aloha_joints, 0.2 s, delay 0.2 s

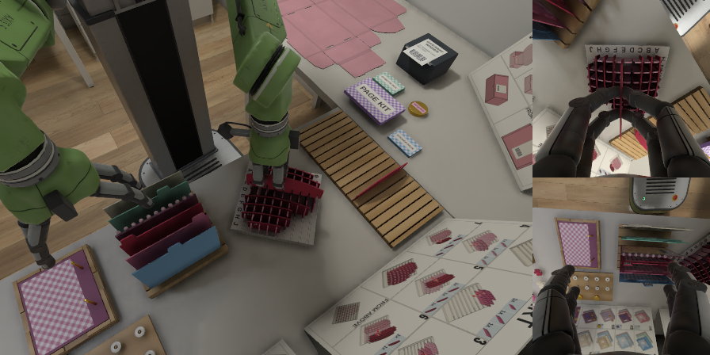R joints 19 -26 88 46 127 138 19, 453 -323 230, 0 0 -100, 0 100 0, 126, tips 18 -74 147, 18 74 147, -18 74 147, -18 -74 147. L joints -30 -4 68 25 28 -103 12, 507 -25 124, 10 3 -99, -63 77 -4, 0, tips 18 5 145, 18 -6 145, -18 -6 146, -18 6 145. Torso joints 835. Base. Camera 737 -251 654, -38 35 -86, 62 78 4
[-0.522, -0.064, 1.188, 0.442, 0.485, -1.806, 0.209, 0.00, 0.018, 0.005, 0.145, 0.018, -0.006, 0.145, -0.018, -0.006, 0.146, -0.018, 0.006, 0.145, 0.326, -0.462, 1.537, 0.810, 2.222, 2.414, 0.326, 1.00, 0.018, -0.074, 0.147, 0.018, 0.074, 0.147, -0.018, 0.074, 0.147, -0.018, -0.074, 0.147, 0.835, 0.000, 0.000, 0.000]

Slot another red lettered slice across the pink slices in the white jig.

[-0.522, -0.058, 1.161, 0.441, 0.471, -1.776, 0.197, 0.00, 0.018, -0.024, 0.125, 0.018, 0.036, 0.111, -0.018, 0.037, 0.110, -0.018, -0.035, 0.112, 0.326, -0.463, 1.538, 0.811, 2.222, 2.414, 0.326, 1.00, 0.018, -0.074, 0.147, 0.018, 0.074, 0.147, -0.018, 0.074, 0.147, -0.018, -0.074, 0.147, 0.835, 0.000, 0.000, 0.000]
